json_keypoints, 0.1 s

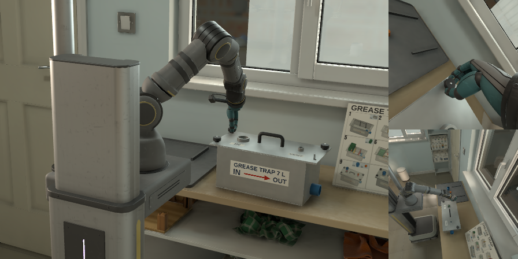R 554 -79 170, -1 0 -100, 97 26 -1, 18, tips 10 25 104, 18 56 105, 3 55 104. Base. Camera -1167 -706 692, 88 39 -28, 42 -91 3
{"arm": {"points": [554.8, -79.1, 289.7, 535.0, -84.3, 169.9, 572.2, -74.4, 169.5], "thumb": [9.8, 24.6, 103.7], "index": [17.8, 56.2, 104.9], "middle": [3.3, 55.3, 104.1]}, "base": [0.0, 0.0, 0.000]}

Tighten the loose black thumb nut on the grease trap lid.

{"arm": {"points": [555.0, -79.3, 290.1, 542.2, -77.1, 170.3, 565.4, -80.8, 170.0], "thumb": [15.9, 44.5, 96.7], "index": [16.7, 42.2, 100.4], "middle": [3.6, 49.6, 102.2]}}
